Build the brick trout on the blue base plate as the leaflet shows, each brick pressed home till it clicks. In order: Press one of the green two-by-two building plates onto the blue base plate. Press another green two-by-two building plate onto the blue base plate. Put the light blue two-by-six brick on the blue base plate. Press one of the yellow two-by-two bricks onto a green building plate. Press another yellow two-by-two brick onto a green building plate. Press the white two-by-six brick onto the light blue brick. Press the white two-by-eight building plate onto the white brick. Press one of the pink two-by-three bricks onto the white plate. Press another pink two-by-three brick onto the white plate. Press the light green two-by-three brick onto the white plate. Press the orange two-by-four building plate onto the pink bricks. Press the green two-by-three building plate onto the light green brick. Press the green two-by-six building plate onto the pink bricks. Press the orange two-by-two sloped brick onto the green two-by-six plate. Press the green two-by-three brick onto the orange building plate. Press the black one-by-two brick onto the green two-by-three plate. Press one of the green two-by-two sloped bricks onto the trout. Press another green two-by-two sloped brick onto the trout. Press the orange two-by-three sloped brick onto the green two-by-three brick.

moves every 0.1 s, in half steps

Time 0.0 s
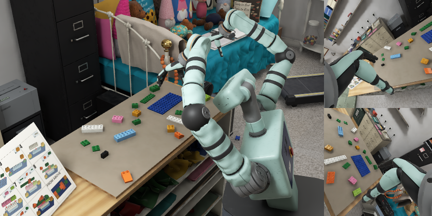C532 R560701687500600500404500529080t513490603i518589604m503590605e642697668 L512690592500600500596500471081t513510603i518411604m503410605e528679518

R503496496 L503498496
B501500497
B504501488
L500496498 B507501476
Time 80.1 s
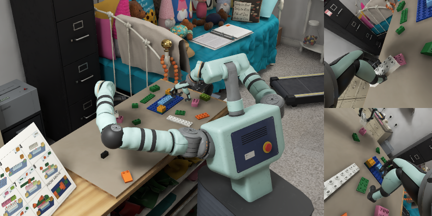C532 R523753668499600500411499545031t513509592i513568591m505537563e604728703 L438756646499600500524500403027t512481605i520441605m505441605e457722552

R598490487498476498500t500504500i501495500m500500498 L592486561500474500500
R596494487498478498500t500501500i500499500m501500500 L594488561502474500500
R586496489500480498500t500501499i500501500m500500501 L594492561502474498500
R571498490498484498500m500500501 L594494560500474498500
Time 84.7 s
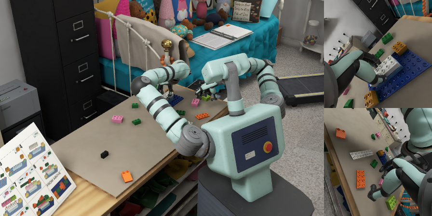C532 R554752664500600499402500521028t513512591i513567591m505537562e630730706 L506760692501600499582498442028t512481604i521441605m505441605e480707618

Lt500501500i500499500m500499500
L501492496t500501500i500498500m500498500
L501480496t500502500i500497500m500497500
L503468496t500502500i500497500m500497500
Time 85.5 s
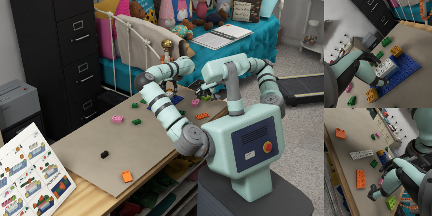C532 R554752664500600499402500521028t513512591i513567591m505537562e630730706 L513755692500600500582499442049t513491605i521430605m505430605e484703619

L539508500502500502500
L513514496i499500500
L501520496
L498522498
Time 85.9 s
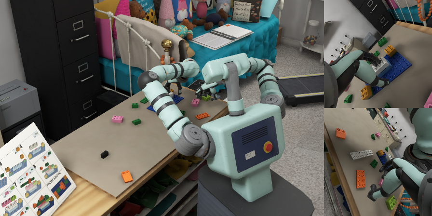C532 R554751664500600499402500521028t513512591i513567591m505537562e630730706 L516757693499600501582501442050t513492605i520430605m506430605e488703622

L498528498
L496530497
L496528497
L496524497m499499502
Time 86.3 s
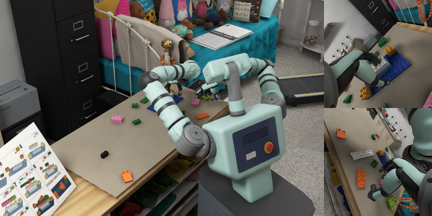C532 R555751664500600499402500521028t513512591i513567591m505537562e630730706 L517758693497600503582504442050t513492605i520429605m506429604e488704622

L496508497
L495490497m499499503
L492480490
L486476477
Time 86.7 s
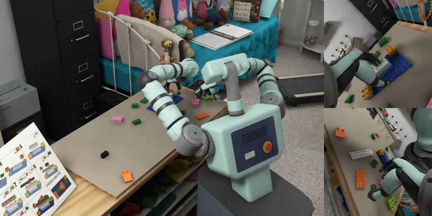C532 R554752665500600499402500521028t513512591i513567591m505537562e630730706 L515756692499600500582501442050t513492605i520430605m505429606e487702621

L473482452
L461492437m501501499
L472506458498500500500
L491514486
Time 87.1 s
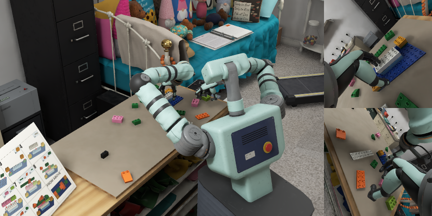C532 R554751664500600499402500521028t513512591i513567591m505537562e630730706 L509756683500600501582501442050t513492605i520430605m505429606e480700613

L500522498
L502526498
L501528496
L500532500
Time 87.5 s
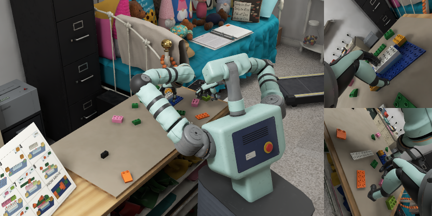C532 R555751663500600500402500521028t513512591i513567591m505537562e630730706 L509758682498600502582503442051t513492605i520428605m505429605e480701613

Li501501500m500500501
L498530500
Li501502501
hold
Lm500500502
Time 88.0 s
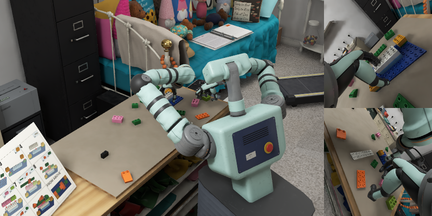C532 R554751664500600499402500521028t513512591i513567591m505537562e630730706 L509759682496600503582505442051t513492605i520429605m505429604e480702614

Li501502501
Lm500500502
Re515476495
Re532442484
Re537430479 Lm500499503
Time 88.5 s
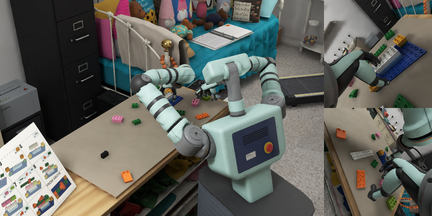C532 R554752664500600500402500521028t513512591i513567591m505537562e633724705 L509759683496600503582505443050t513492605i519429605m505430604e480702614

Re536434474
Re533434470 Li502502502
Re529438469
Re523440466 Li502502501
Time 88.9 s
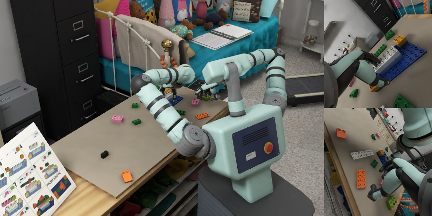C532 R554751664500600500402500521028t513512591i513567591m505537562e640710698 L509758682496600503582505443050t513492605i520429606m505430605e480702614

Re519444465 Lm500499502
Re515448466
Re509466475 Lm500498502
hold
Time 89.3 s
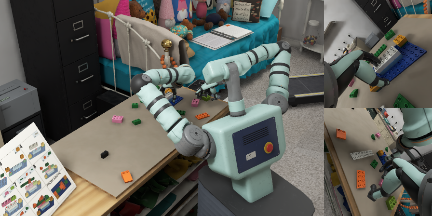C532 R554751664500600499402500521028t513512591i513567591m505537562e644699691 L509758682496600503582505443050t513492605i520429606m506430605e480702614

hold
Li502502500
hold
L500522500m499498502
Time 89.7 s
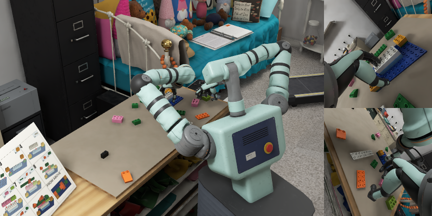C532 R554751664500600499402500521028t513512591i513567591m505537562e644699691 L509758682496600503582505443050t513492605i520429606m506430605e480702614

L500498500
R496498499500496500500 L500474500i501502500m499497502
R489498494500488500500 L500458498
R483498484502478500500 L494456489498506498500i499499500m500500499
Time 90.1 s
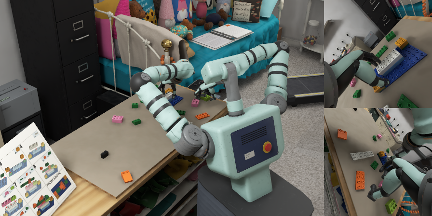C532 R553752664500600499401500517028t513512591i513567591m505537562e643699692 L509754683499600500582501442050t513492605i522431606m505427607e480700612

R473502480502468500500 L468468475500520498500i499498500m501502498
R459508480500456500500 L438484465500532498500i499498500
R447514479498446500500 L414498459498544498500
R441516478500440500500 L403504454498552500500
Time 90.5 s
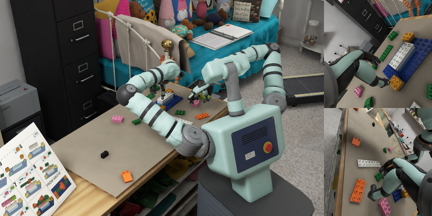C532 R543754659501600500402501479028t513512591i513567591m505537562e633703696 L494750675500600500562500422050t513492605i520429606m506429605e467705598

R442518476500438500500 L400508450500552500500
R446520475500438502500 L402510448500552500500
R446524475500438502500 L406514451498552500500
R447524477500440502500e413558509 L407518453498552500500
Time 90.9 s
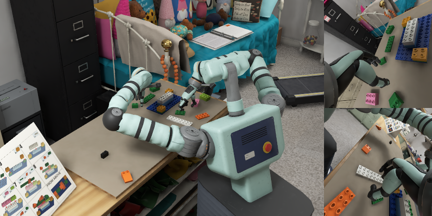C532 R531758655501600500420501441028t513512591i513567591m505537562e615714701 L475752666500600500531500405050t513492605i520429606m506429605e456718574

R455522481500448502500e424550501 L405524453500552500500
R466520485500460500500e436542495 L409524453500550502500
R478514489500472500500e454532495 L424520460500544502500
R487508493500482502500e472522497 L443518470500536500500
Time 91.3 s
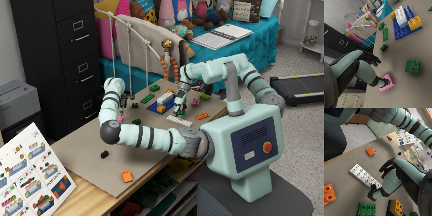C532 R523762651501600500443501418028t513512591i513567591m505537562e601722700 L455758656500600500495500400050t513492605i520429606m506429605e455723560

R496502497500492502500e484510497 L459514480500524500500
L476508487500514502500
L491502492500508502500
hold
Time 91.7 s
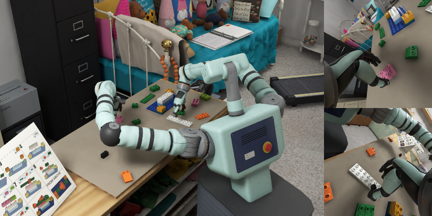C532 R522763651500600500446500416028t513512591i513567591m505537562e599723700 L448760653500600501481501402050t513492605i520429606m506429605e455724558

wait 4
R502498498
R504500501 L504498501
L506498501
R504498501
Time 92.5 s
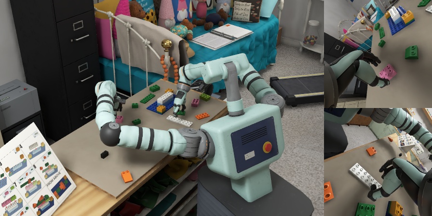C532 R522763651500600500446500416028t513512591i513567591m505537562e600723700 L449760653500600500482500402050t513492605i520429606m506429605e455724558

hold
hold
R502512498502498500500
R503526496
